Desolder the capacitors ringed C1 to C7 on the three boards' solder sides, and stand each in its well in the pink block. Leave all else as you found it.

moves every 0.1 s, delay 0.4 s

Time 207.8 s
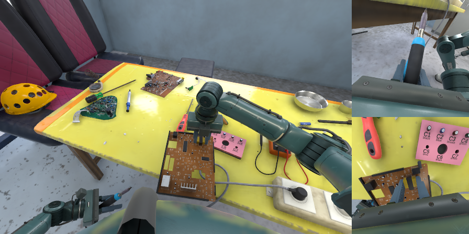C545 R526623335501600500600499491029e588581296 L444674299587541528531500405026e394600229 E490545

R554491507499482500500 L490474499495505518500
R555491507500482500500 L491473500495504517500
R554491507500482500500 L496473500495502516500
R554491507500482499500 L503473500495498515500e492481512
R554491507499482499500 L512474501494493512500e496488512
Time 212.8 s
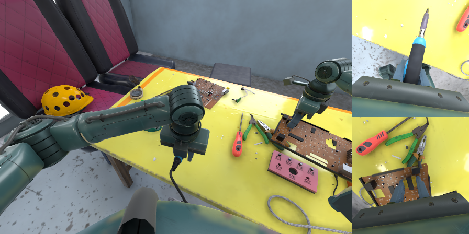C545 R604610351500600499563500578029e618553280 L502604314503600509596500473026e425565301 E490545

B530539512
B529537512
B529537512
B528536511
B527534511
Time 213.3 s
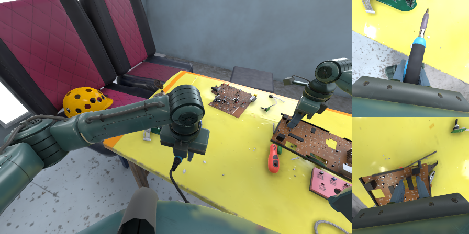C545 R604611351501600499562500579029e619555280 L502605312502600509597500475026e426567298 E490545

B525532510
B523530510
B521528509
B520525508
B518523507
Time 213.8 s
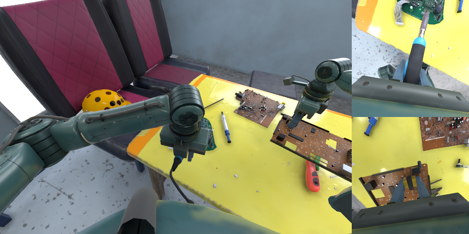C545 R606610351501600499562500578029e624554278 L505604313502600509597500474026e431566298 E490545

B516520507
B514517506
B511514504
B509511503
B506508503
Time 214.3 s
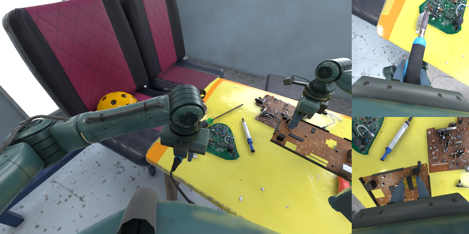C545 R605611351500600499562500578029e621555279 L504605313502600509597500474026e428567298 E490545

B504505502
hold
hold
R500499500
E489500
